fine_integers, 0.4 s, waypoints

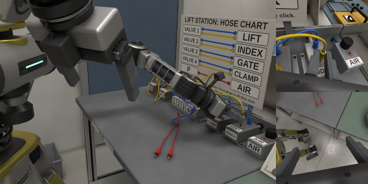R 358 -206 317, 10 51 -85, 96 -28 -5, 100. L 668 240 83, 85 18 -49, 20 -98 0, 12. Base. Camera 482 -550 431, -18 93 -33, 98 19 0
35776,-20568,31707,-21832,-16141,-5671,10000,66788,24029,8257,-26137,-2675,-15193,1219,0,0,0

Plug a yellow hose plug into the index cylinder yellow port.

35819,-20553,31699,-21832,-16140,-5666,10000,66788,24029,7057,-26183,-2713,-15193,18,0,5,4
